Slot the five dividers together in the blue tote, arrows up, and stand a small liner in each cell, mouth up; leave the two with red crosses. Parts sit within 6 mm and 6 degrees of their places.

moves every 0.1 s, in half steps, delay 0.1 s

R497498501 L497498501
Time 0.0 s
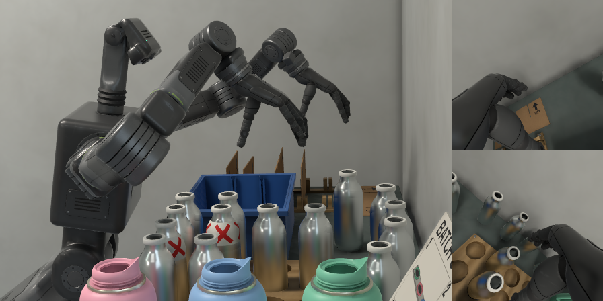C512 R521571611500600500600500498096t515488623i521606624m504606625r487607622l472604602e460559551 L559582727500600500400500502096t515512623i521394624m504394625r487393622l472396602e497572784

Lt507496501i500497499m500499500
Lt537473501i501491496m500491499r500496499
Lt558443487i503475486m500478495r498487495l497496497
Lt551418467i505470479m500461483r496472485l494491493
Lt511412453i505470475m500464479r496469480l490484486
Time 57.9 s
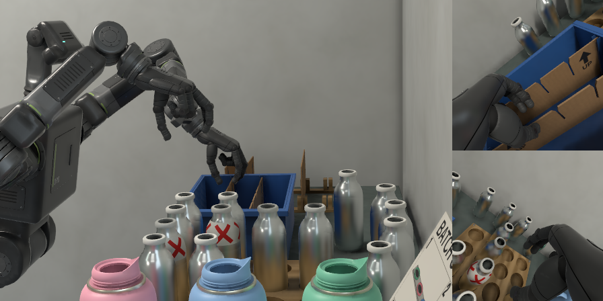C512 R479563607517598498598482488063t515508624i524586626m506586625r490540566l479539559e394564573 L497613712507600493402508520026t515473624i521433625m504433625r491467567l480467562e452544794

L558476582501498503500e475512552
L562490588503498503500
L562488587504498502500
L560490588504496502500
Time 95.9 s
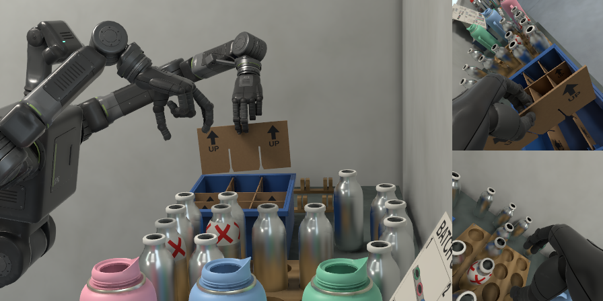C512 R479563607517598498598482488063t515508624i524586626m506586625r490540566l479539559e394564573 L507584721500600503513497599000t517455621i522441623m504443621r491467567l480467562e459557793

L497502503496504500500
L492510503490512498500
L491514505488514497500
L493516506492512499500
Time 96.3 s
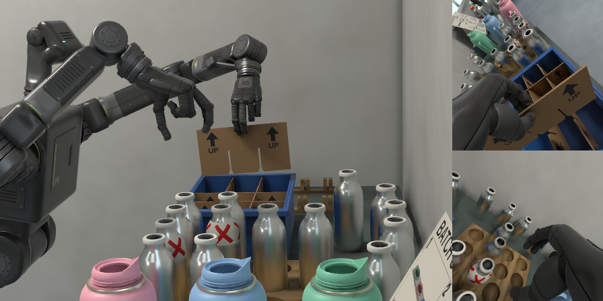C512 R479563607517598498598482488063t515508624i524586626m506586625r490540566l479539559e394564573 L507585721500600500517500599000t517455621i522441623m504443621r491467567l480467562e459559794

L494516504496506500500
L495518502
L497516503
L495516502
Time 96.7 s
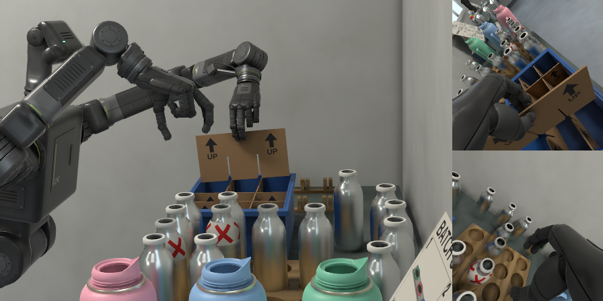C512 R479563607517598498598483488063t515508624i524586626m506586625r490540566l479539559e394564573 L506590721501600496522504597000t517455621i522441623m504443621r491467567l480467562e459562796

L495516502499500502500
L497516503
L499514502501502503500
L502512501500500504500
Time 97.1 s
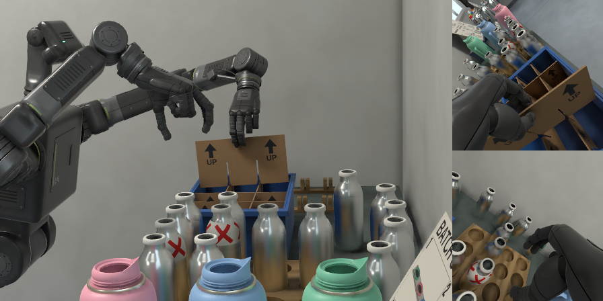C512 R479563607517598498598482488063t515508624i524586626m506586625r490540566l479539559e394564573 L506593721500600495522504597000t517455621i522441623m504443621r491467567l480467562e459564797

L502514501499500506500
L504516502502500505500
L504516502502500505500e504502491
L504516502e502500495
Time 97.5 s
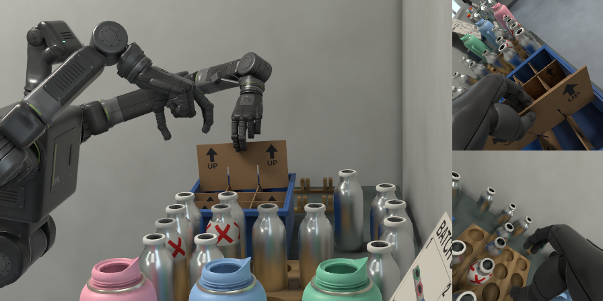C512 R479563607517598498598482488063t515508624i524586626m506586625r490540566l479539559e394564573 L506597721496600496522504597000t517455621i522441623m504443621r491467567l480467562e461566795

L504510502499500502500
hold
L499500502
hold
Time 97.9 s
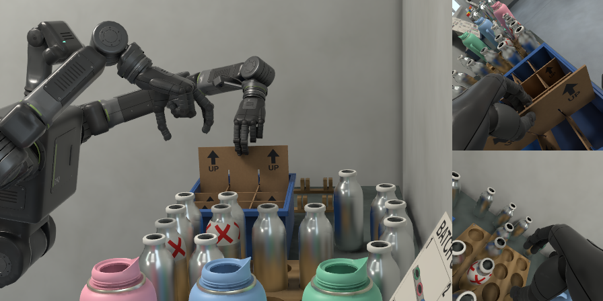C512 R479563607517598498598482488063t515508624i524586626m506586625r490540566l479539559e394564573 L507599721494600496522505597000t517455621i522441623m504443621r491467567l480467562e461566795

hold
L499512502500502500500
L500526500497502501500
L500538500497502501500
L499546502
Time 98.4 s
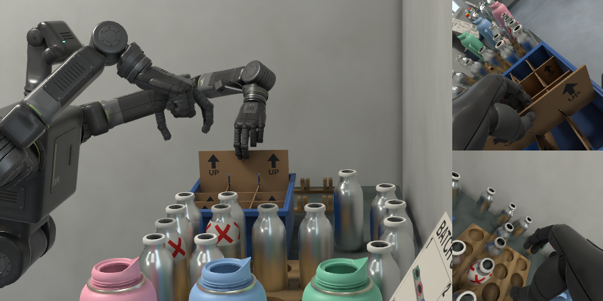C512 R479563607517598498598482488063t515508624i524586626m506586625r490540566l479539559e394564573 L507603721493600495523506597000t517455621i522441623m504443621r491467567l480467562e461568795

L498550504
L498554504
L499556502e500522504
L499554502e501518503
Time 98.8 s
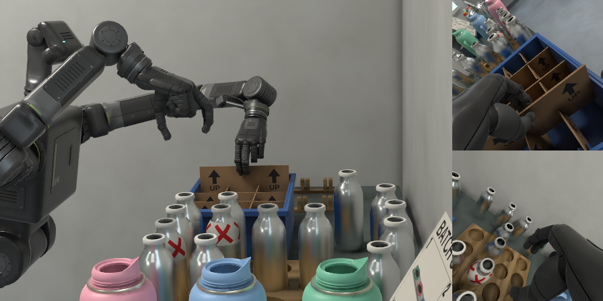C512 R479563607517598498598482488063t515508624i524586626m506586625r490540566l479539559e394564573 L507612721493600495523506597000t517455621i522441623m504443621r491467567l480467562e462574796

L499546502
L499538502
L499528502
L499522502
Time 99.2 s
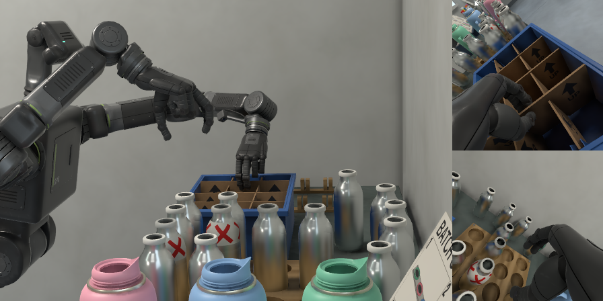C512 R479563607517598498598483488063t515508624i524586626m506586625r490540566l479539559e394564573 L507623721493600495523506597000t517455621i522441623m504443621r491467567l480467562e462577797

L499512502
hold
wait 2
Lt501506500i499497500m500497500
Lt502505500m501497500
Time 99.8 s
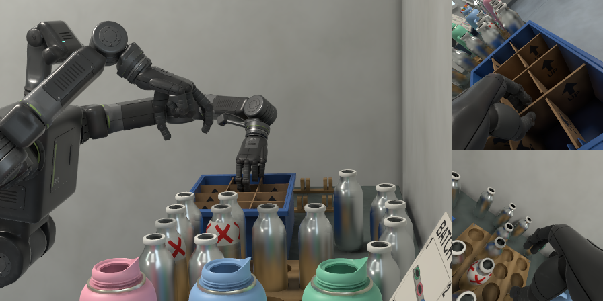C512 R479563607517598498598482488063t515508624i524586626m506586625r490540566l479539559e394564573 L507624721493600495523506597000t517455621i522441623m504443620r491467567l480467562e462579797

L499502502t503506500
Lt501508501i499497500m501497499
Lt498510502i500497500m500496501
Lt497507502i500494501m499495502
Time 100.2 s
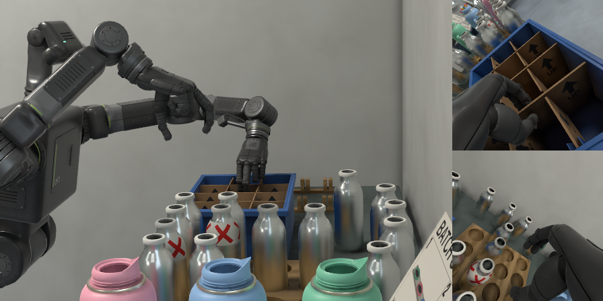C512 R479563607517598498598483488063t515508624i524586626m506586625r490540566l479539559e394564573 L508625721493600495523506597008t519461621i521438623m505440620r491467567l480467562e462579797

Lt497504501i501497501m499497502
Lt498503501i500500501m499498501
Lt499504501i500501501m500499501
Lm500500501
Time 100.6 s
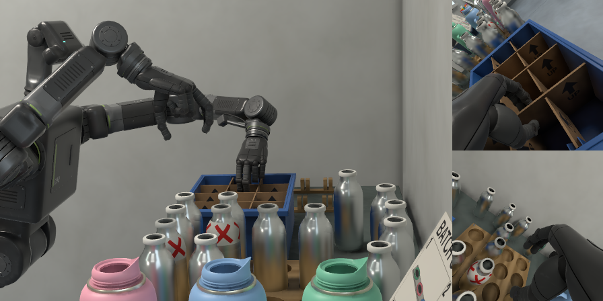C512 R479563607517598498598482488063t515508624i524586626m506586625r490540566l479539559e394564573 L507625721493600495523506597020t516469623i521434624m504435622r491467567l480467562e462579797

Lt499503501i500499501m500500501
Li500498501m500500501
Lm500499501
Lm500499501
L498498504m500499501
Lm500499501
hold
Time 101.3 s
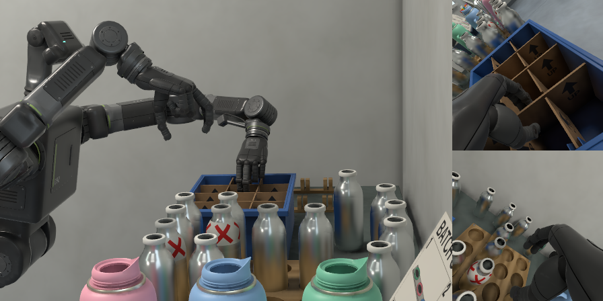C512 R479563607517598498598482488063t515508624i524586626m506586625r490540566l479539559e394564573 L507625721493600495523506597025t515473624i521433626m504434624r491467567l480467562e462579797

hold
L497466503
L498436504
L496420514500494500500e493458506
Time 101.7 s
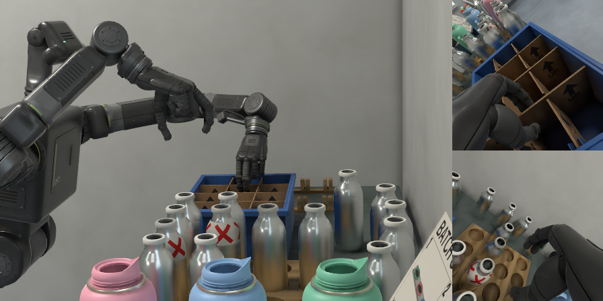C512 R479563607517598498598483488063t515508624i524586626m506586625r490540566l479539559e394564573 L507621721494600495523506597026t515473624i521432626m504433625r491467567l480467562e462578797

L492428527502486501500
L488442552503476499500
L485462570503468499500
L482468580500462500500
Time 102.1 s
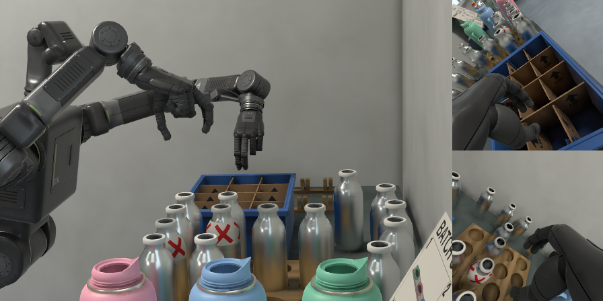C512 R479563607517598498598482488063t515508624i524586626m506586625r490540566l479539559e394564573 L506607729494600496511505599026t515473624i521432626m504433625r491467567l480467562e458571802

R498500505 L482470580500462500500
R495518522499492502500 L483470578503462499500e442486562
R493540541499486506500 L484470576503462499500
R491556555500480509500 L482470575503462499500
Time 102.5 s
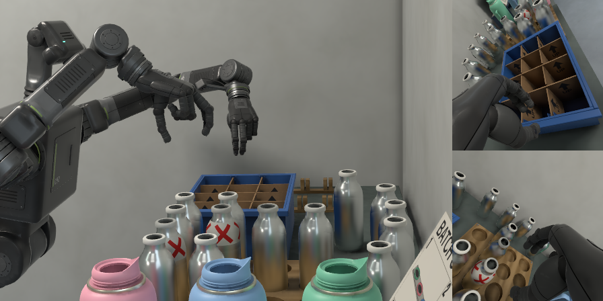C512 R479565610516599498598483491063t515508624i524586626m506586625r490540566l479539559e394564573 L503601746496600496482504598026t515473624i521432626m504433625r491467567l480467562e446569818

R491566566500476511500 L483472578502462501500
R491568570500476511500 L483470578502462501500
R490570572499476513500 L483470578503462499500
R489568569500474511500 L484470576503462499500
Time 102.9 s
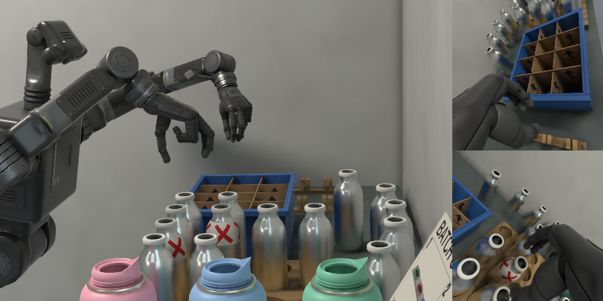C512 R477580624509600500599491508063t515508624i524586626m506586625r490540566l479539559e396567573 L499595762498600496455503589026t515473624i521432626m504433625r491467567l480467562e433569828

R490566568500474511500 L484468576503462499500
R490556557500480509500 L482468575504462500500e453502523
R492544542499486506500e517500505 L482470575504462502500e454504521
R495524522 L482470575502462501500
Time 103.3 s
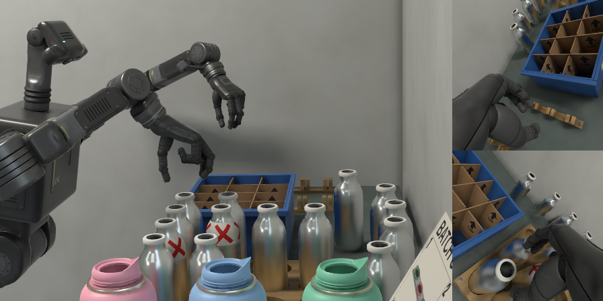C512 R475592636502600500597498523063t515508624i524586626m506586625r490540566l479539559e401569574 L497590776499600497434502576026t515473624i521432626m504433625r491467567l480467562e422570835

L481470577503462499500
R498498499502500501500 L482470575504462500500
L483470573504462500500
L486474562503468499500
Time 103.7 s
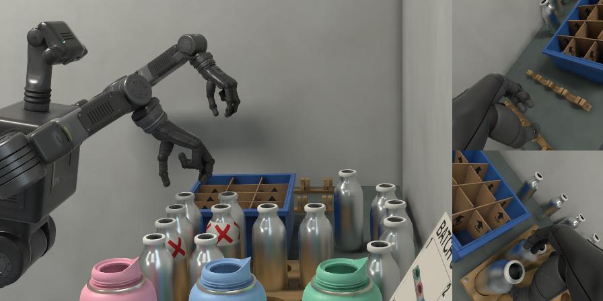C512 R474595639500600500597500526063t515508624i524586626m506586625r490540566l479539559e402569575 L493584793500600498416500554026t515473624i521432626m504433625r491467567l480467562e413573838

L488478547503476499500
L493488525502488501500
hold
L499498497500500500500
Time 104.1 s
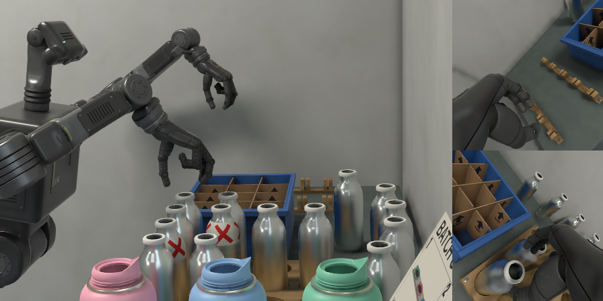C512 R475595639500600500597500526063t515508624i524586626m506586625r490540566l479539559e402569575 L491580804500600500407500538026t515473624i521432626m504433625r491467567l480467562e410575840

hold
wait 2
R496496498
L497496497
hold
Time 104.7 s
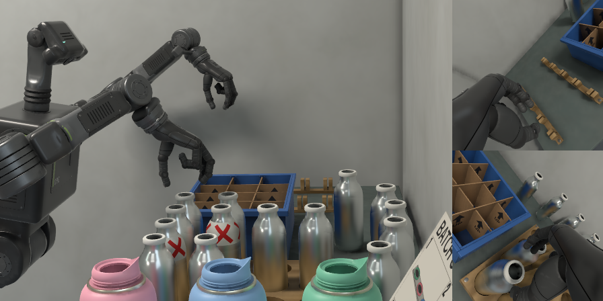C512 R475595639500600500597500526063t515508624i524586626m506586625r490540566l479539559e402569575 L491580803500600500407500538026t515473624i521432626m504433625r491467567l480467562e410575840

hold
hold
R499522497t500505500i500496500m500495500
R502546496
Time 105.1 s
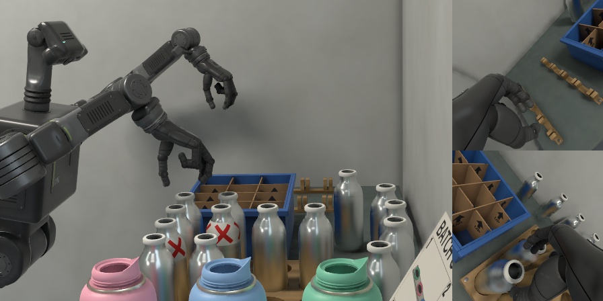C512 R474595639500600500597500526063t515508624i524586626m506586625r490540566l479539559e402569575 L491580803500600500407500538026t515473624i521432626m504433625r491467567l480467562e410575840

R499558497t500505500i500496500m500495500
R499550497t500504500i500495500m500495500
R498528499t500504500m500495500
R498508499t500504500i500495500m500495500
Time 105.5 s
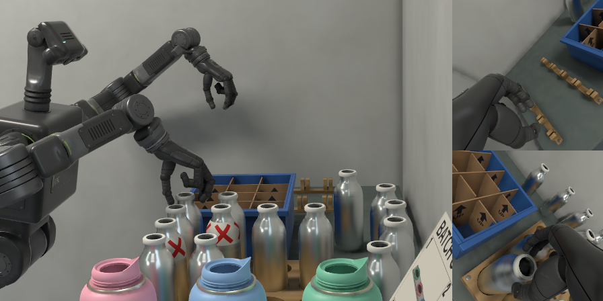C512 R475607639500600500597500526051t515514624i524580626m506579625r490540566l479539559e401573573 L491580803500600500407500538026t515473624i521432626m504433625r491467567l480467562e410575840

Rt500504500i500495500m500495500
Rt500504500i500494500m500495500
Rt500504500i500494500m500495500
Rt500504500i500494500m500495500
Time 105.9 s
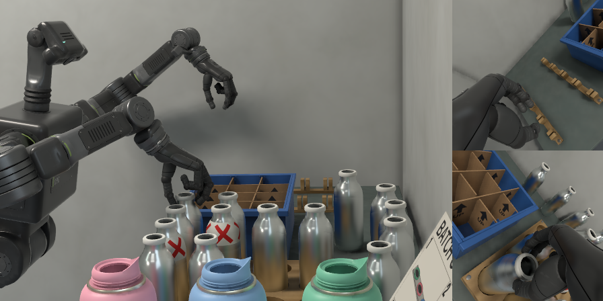C512 R475607639500600500597500526040t515518624i524573626m506573625r490540566l479539559e401574573 L491580803500600500407500538026t515473624i521432626m504433625r491467567l480467562e410575840

Rt500504500i500494500m500495500
Rt500504500i500494500m500495500
Rt499500500i500496500m500495500
Rt500502499i500498499m500499499
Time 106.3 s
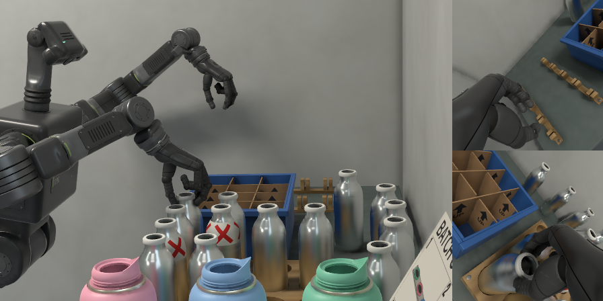C512 R475607639500600500597500526032t515520625i524568626m506568626r490540566l479539559e401574573 L491580803500600500407500538026t515473624i521432626m504433625r491467567l480467562e410575840

Rt500508499i500497499m500498499r500500499
Rt501515497i499495498m500496498r500500497l500500498
R498494499t501517497i499493498m500494498l501500497
R498466499r500500497
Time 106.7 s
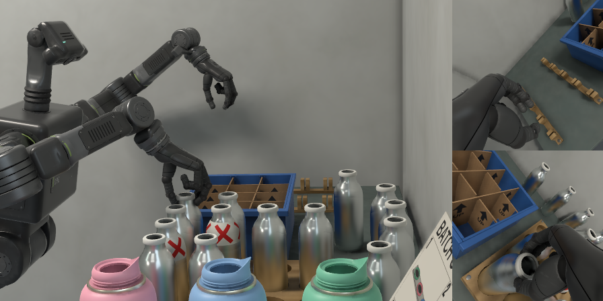C512 R475607639500600500597500526031t515521624i524567625m506568625r490540564l479539558e401574573 L491580803500600500407500538026t515473624i521432626m504433625r491467567l480467562e410575840

R498430499i499492498m500492497r500500497l501501497
R498400499r500500497
R496390498t502515497r500500497l500500498e513454515
R497384501r500500497l500500498
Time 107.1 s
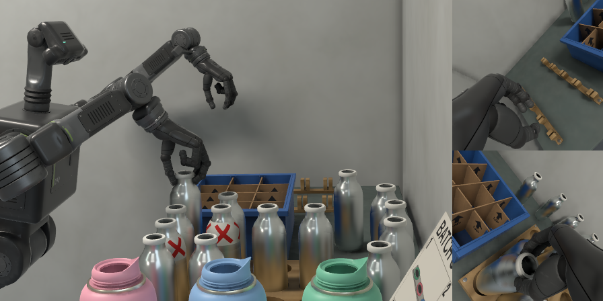C512 R475592639500600500597500526030t515522624i524567625m506568625r491540561l479540555e403570575 L491580803500600500407500538026t515473624i521432626m504433625r491467567l480467562e410575840

R498384499
R498386499
R498386504r499501498l500501498
R500394524498496499500e525438537
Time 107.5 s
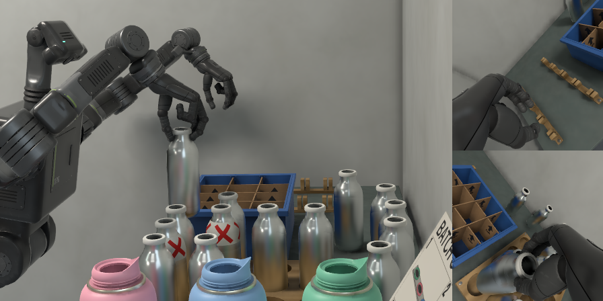C512 R475568639500600500597500526030t515522624i524567625m506568625r491540558l479540553e407560579 L491580803500600500407500538026t515473624i521432626m504433625r491467567l480467562e410574840

R503412547498494499500e534440546
R509442578500492500500r500502499l500501499e545450552
R514476598500488500500 L498498499
R516496608500486500500
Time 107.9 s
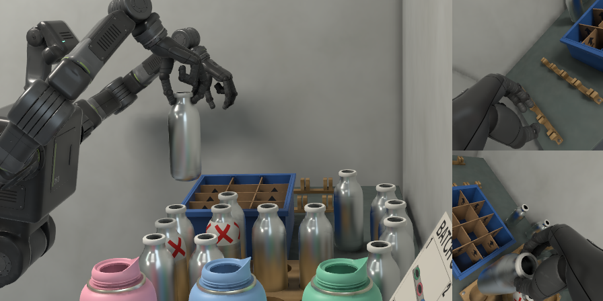C512 R477552651500600500595500531030t515522624i524567625m506568625r490542556l478541551e415548588 L491580803500600500407500538026t515473624i521432626m504433625r491467567l480467562e410574840

R517504610501486498500
R514512607501488498500
R512514606503488499500e543482561
R514518607502488501500e542484564
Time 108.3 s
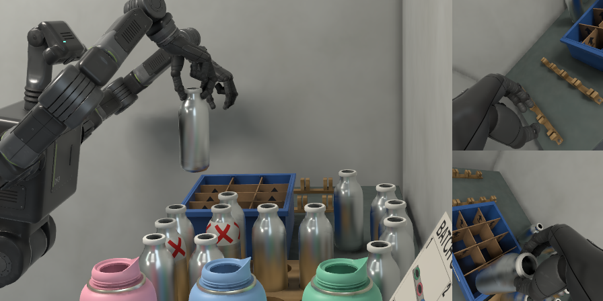C512 R481554675500600499592500540030t515522624i524567625m506568625r490542556l478541551e426543601 L491580803500600500407500538026t515473624i521432626m504433625r491467567l480467562e410574840

R514520607500486500500
R515520605501486498500
R515520605501488498500
R515518605503488499500
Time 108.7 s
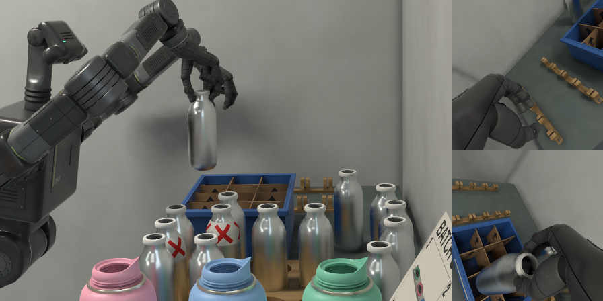C512 R484559698500600500587500549030t515522624i524567625m506568625r490542556l478541551e435540616 L491580803500600500407500538026t515473624i521432626m504433625r491467567l480467562e410574840

R514518607502488501500
R514518607501486498500
R514520602501486498500
R511516588501490498500
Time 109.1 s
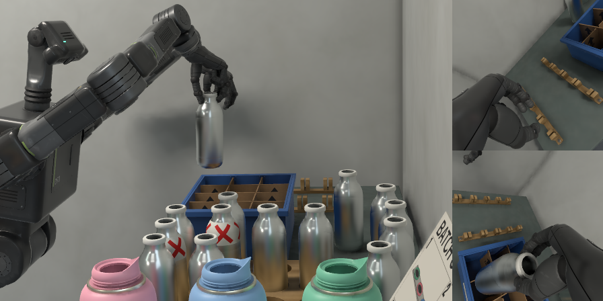C512 R488563719500600500583500556030t515522624i524567625m506568625r490542556l478541551e442541634 L491580803500600500407500538026t515473624i521432626m504433625r491467567l480467562e410574840

R509510569501492498500
R504504537
R499500508t503515497r500501500
R497496497
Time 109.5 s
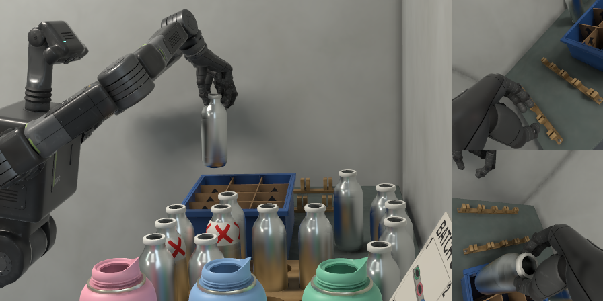C512 R490566734500600499579500561030t515522624i524567625m506568625r490542556l478541551e445542648 L491580803500600499407500538026t515473624i521432626m504433625r491467567l480467562e410574840

hold
R497500497
R493516490499500497500e499498488
R489534484499500493500
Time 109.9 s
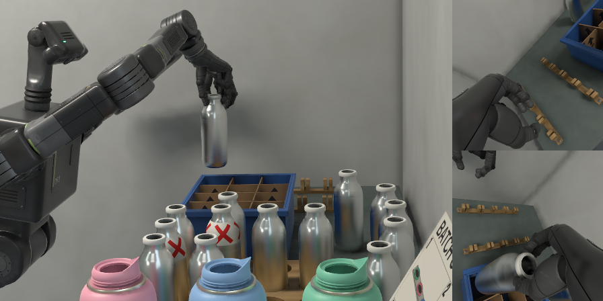C512 R490566734501600500579500561030t517522624i524567625m506567625r490543556l478541551e445542648 L491580803500600500408500538026t515473624i521432626m504433625r491467567l480467562e410574839

R491542485499500493500
R495548491
R497556497
R496566498
